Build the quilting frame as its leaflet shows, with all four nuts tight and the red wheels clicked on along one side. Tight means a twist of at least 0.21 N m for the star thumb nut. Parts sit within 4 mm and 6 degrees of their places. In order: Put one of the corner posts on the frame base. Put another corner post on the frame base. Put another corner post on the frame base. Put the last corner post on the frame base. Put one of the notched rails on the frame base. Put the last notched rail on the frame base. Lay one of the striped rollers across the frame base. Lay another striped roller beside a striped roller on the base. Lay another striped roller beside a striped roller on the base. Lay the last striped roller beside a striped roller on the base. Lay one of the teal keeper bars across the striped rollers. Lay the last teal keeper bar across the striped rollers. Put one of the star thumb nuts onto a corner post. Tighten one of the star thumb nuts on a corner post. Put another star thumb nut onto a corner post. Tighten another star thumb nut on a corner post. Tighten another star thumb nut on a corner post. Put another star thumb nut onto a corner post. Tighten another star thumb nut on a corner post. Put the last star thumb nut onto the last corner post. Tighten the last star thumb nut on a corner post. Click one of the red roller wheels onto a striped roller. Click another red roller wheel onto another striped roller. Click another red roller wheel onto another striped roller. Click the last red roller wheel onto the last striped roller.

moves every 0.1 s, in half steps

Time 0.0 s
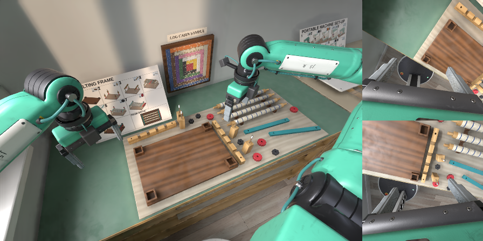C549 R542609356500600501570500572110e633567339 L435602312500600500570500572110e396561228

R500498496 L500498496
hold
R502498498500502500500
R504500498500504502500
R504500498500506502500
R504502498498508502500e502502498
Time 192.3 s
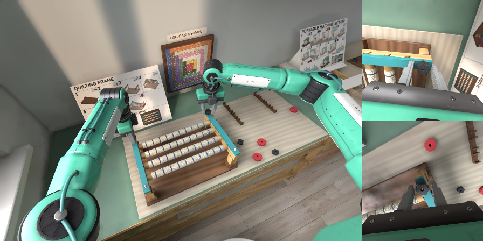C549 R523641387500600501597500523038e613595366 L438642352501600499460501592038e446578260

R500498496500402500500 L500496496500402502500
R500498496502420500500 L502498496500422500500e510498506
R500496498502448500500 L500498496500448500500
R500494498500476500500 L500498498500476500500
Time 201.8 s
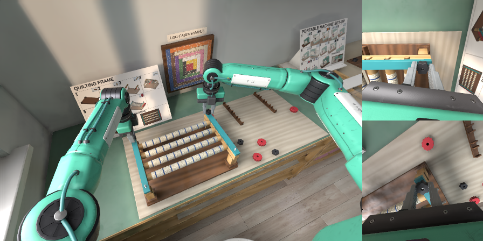C549 R523641387499600500600501494025e613595366 L438642352499600499490501600025e446578260

R500498498500606500500 L500498496500610498500e506512506
R500498496500606500500 L500498496500610498500
R500498496500606500500 L502498496500610498500
R500498498500606500500 L502498496500610498500e504512504
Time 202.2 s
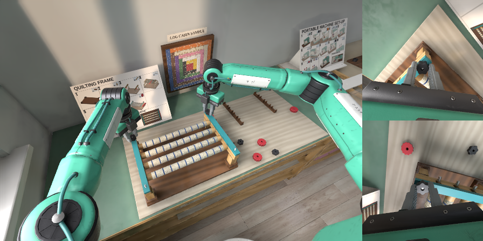C549 R523641387499600501567501426025e614595366 L438643352499600499565501576025e446579259

R500498496500606500500 L502498496500610498500
R502498496500606500500 L502498496500610498500
R502498496498606500500 L502498496500610498500e506512508
R500498496498606500500 L500498494500608498500
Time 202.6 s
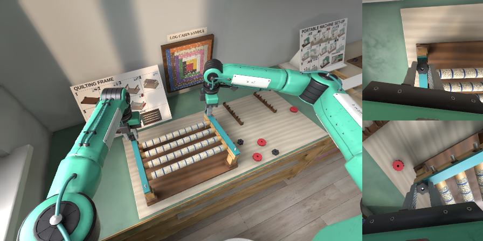C549 R523641387499600501496501400025e614596366 L438643352499600500600501506025e445580259

R500498496498606500500e490498502 L502498494500610498500
R500498496498604500500 L500498494498610498500
R500498496498604500500 L502498496498610498500
R500498496500606500500 L502498494498610498500e508510506
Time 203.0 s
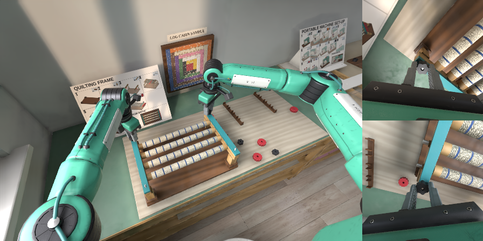C549 R523641387499600501428500431025e614596366 L438643352499600500574501433025e444582259

R500498496500606500500 L500498494498610498500
R500498496498602500500 L500498494498604498500
R500498496500580500500 L500498494498582498500
R500498494500556500500 L500498496500558498500e510504508
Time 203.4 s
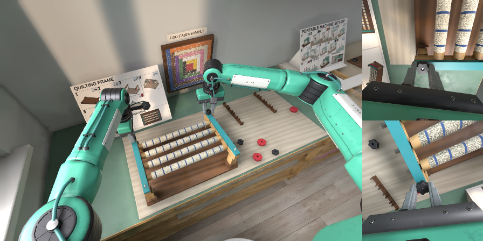C549 R523641387499600501401500488025e613597366 L438643352500600500517500401025e444583259

R500498494500542500500 L500498496500544500500
R500498494500540500500 L500498496500540500500
R500498494500542500500 L500498496500542500500
R500498494500540500500 L500498494500540500500
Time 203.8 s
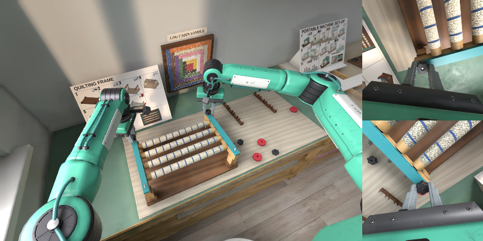C549 R523641387500600502402499518025e613597366 L438643352500600500488500401025e444583259

R500498496500528500500e498498500 L500498494500528500500
R500498496500516500500 L500498496500516500500
R500498496500510500500 L500498496500512500500
R500498496500508500500 L500498496500512500500
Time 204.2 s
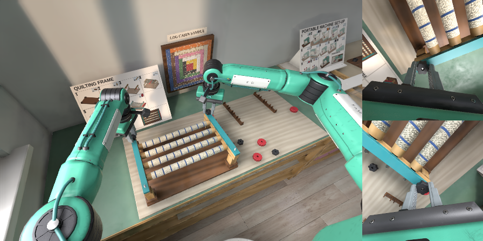C549 R523641387500600502404499528025e613596366 L438643352500600500477500403025e444583259

R500498496500508500500 L500498496500510500500
R500498496500508500500 L500498496500510500500
hold
hold
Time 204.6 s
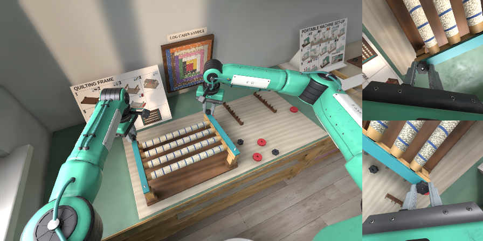C549 R523641387500600502405499532025e613597366 L438643352500600500474500404025e444583259

R500498496500502500515 L500498496500504500515
hold
hold
hold
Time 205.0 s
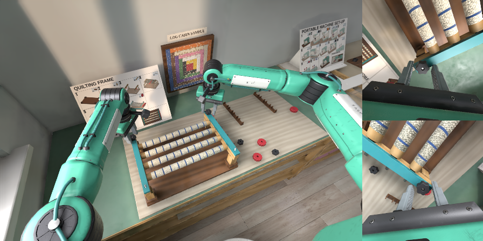C549 R523642387500600501405499532040e613597366 L438643352500600500472500404040e444583259

hold
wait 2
R500488496 L500488496
R500478496 L500478494
R504458494 L498456490
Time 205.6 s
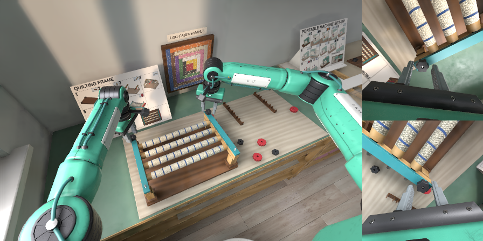C549 R523639387499600501405499532040e613596366 L438640352500600500472500404040e444582259

R510446490500500500503 L495440482
R529456479 L486436459e474464467
R552478466500502500500 L477448433e451462442
R576512454 L465468404e430470415
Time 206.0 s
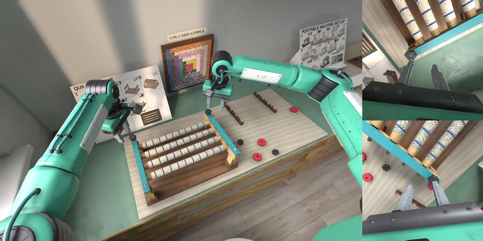C549 R531632382499600502406499533043e619593365 L435628342500600500472500404040e437575251

R591542444498502500500 L457486384
R599558439498502500500 L452498372
R599562439 L452502372500500500500e432500383
R593568446500502500500 L456502378e445502389
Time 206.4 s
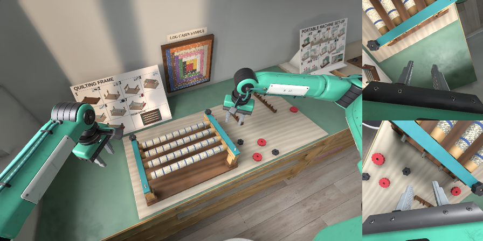C549 R551645370499600501406498534043e641597359 L425628317499600501472501404040e421572226

R578572454 L461502392e459504400
R554572467498502498500 L470502420e475500429
R529564481 L478502449
R512546493 L489500475
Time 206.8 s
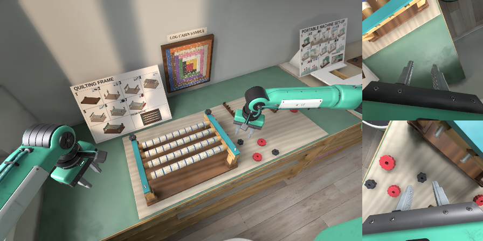C549 R561659364500600500406499535043e653599352 L419628302500600501472500404040e415572210

R504528496 L496500490
hold
hold
R500496498
R500498498
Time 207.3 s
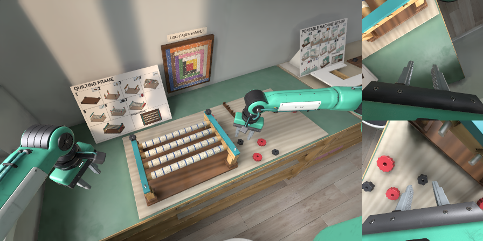C549 R561662364500600500406499535043e653600352 L419628302500600500472500404040e414572209

hold
hold
L500500498
R500498500
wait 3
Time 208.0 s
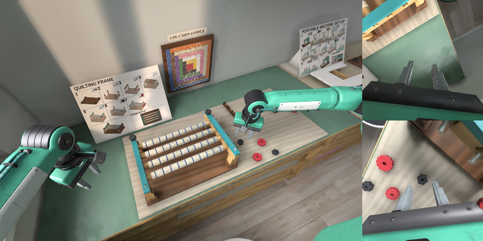C549 R561662365500600500407499535043e653600352 L419629302500600500472500404040e414572209

R500510496
R500526496
R500542496e494506504
R500550496e494508504
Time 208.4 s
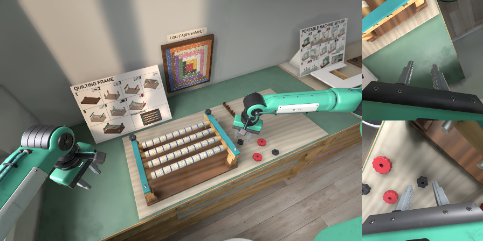C549 R561667364500600500406500535043e653601352 L419628302500600500472500404040e414572209

R500538496e492510504
R500522496e494504504
R500506498e498504502
Re496504502
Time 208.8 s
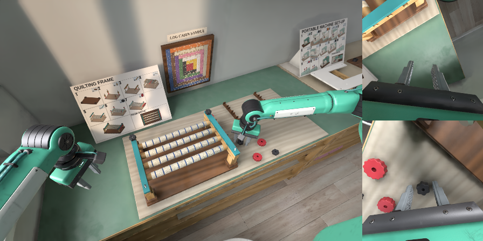C549 R561673364500600500406499535043e652602353 L419629302500600500472500404040e414572209

hold
hold
R500498498500498500460
R500498498500498500460
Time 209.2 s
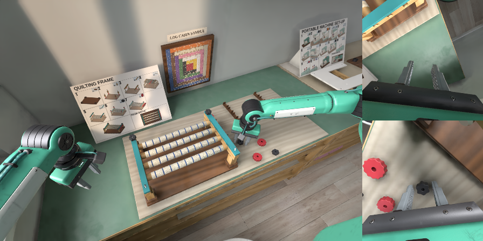C549 R561673364500600500406499535029e652602353 L419629302500600500472500404040e414572209

R500498498500500500460
hold
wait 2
R500490498
R500480498
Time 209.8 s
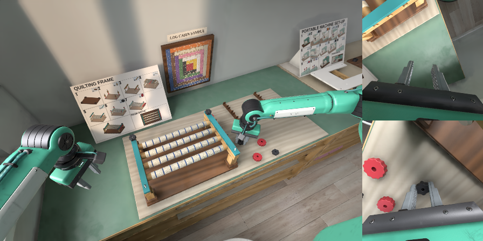C549 R561673364500600500406500535026e652602353 L419629302500600500472500404040e414572209

R498458496
R494438494
R485416487
R471402481
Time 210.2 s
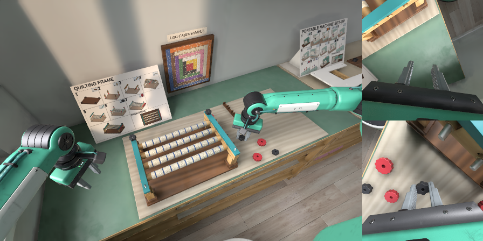C549 R560661363499600500406499535026e652600353 L419628302500600500472500404040e415572209

R453398470e457480526
R442398461500502500500e436476533
R436400457
R432402457
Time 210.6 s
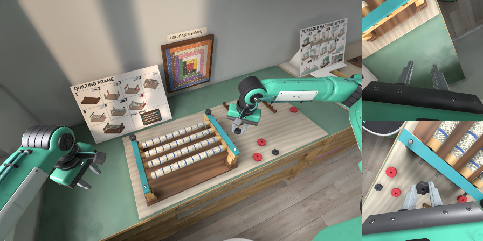C549 R549640356499600501407499536026e641595359 L419629302500600500472500404040e415573209

R428408455
R424422450
R417442444498502500500
R407464439
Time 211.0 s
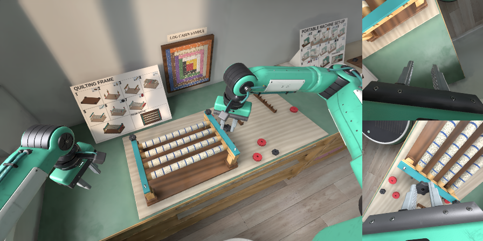C549 R533623346500600500407500536026e621590365 L419628302500600500472500404040e415573209

R399482437
R395492433
R395498431500502502500
R395500431
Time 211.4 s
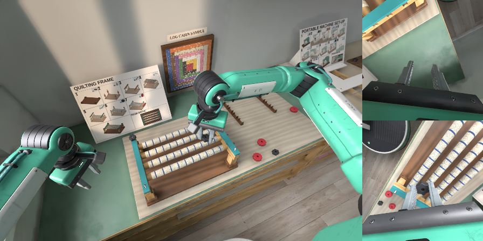C549 R511621333500600500407500537026e594587366 L419629302500600500472500404040e415573209

R393500433
R393500433
R395504433
R395508433500502502500
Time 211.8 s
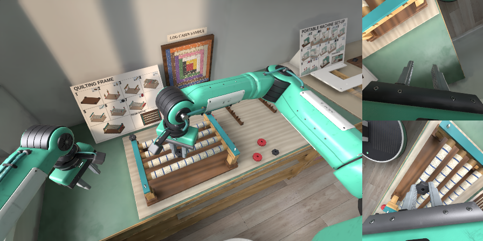C549 R488622319500600500407500538026e568586360 L419629302500600500472500404040e415573209

R397512433
R401518437
R412532446
R430544457500502502500
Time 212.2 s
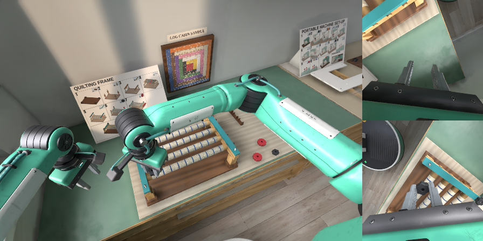C549 R466626306500600500408500538026e547586349 L419629302500600500472500404040e415573209

R455550472
R477550487
R492538496
R502524500
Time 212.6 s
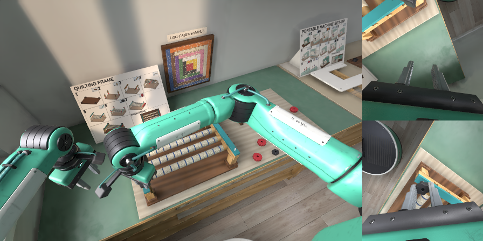C549 R459636302500600500408500539026e541591345 L419629302500600500472500404040e415573209

R504508500
hold
hold
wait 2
R504498502
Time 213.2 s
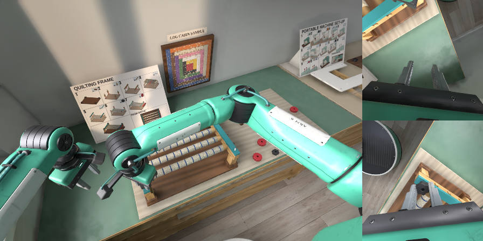C549 R459637302499600500408499539026e541592346 L419629302500600500472500404040e415573209

hold
R504498502
R504498500
hold
hold
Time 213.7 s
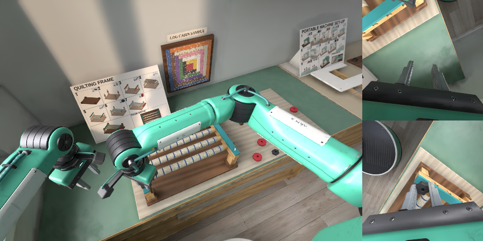C549 R460637303499600500408499539026e541592346 L419629302500600500472500404040e415573209

hold
R504500500498500500500
R504502500
R504504500
R504506500
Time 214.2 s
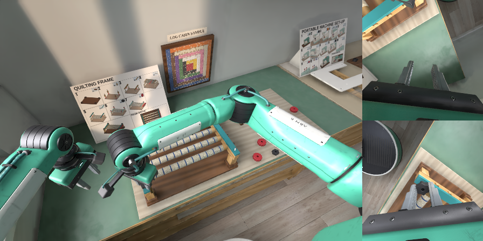C549 R460638303499600499408500539026e542593346 L419629302500600500472500404040e415573209

R502508500
R502510500
R502510498
R504506498
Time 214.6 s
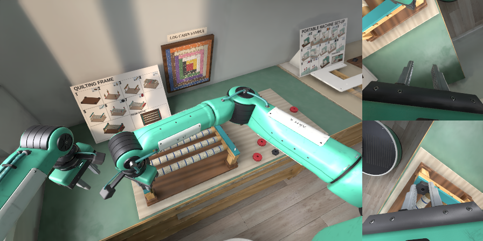C549 R460640303500600499408500539026e542594346 L419629302500600500472500404040e415573209

hold
hold
R504500500498500500512
hold
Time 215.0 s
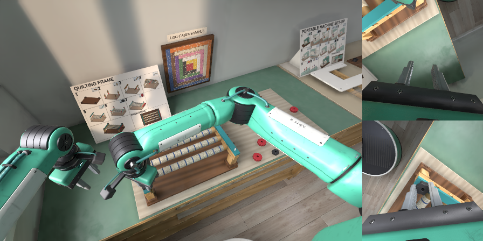C549 R460641303499600499408500539034e542594346 L419629302500600500472500404040e415573209

R502500500
hold
hold
hold
R504490500 L508498500500488500500
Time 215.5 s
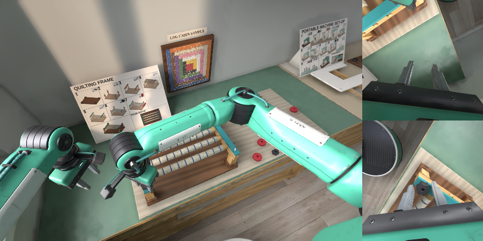C549 R460641303500600499408500539038e542595346 L419629302500600500472500404040e415573209

R504480500 L514498501500472500497
R506460500500496500500 L524496499500448500500
R512444503500492500500 L532496500500426500500e504492506
R530436509502476502500 L538496500500410500500e506486508
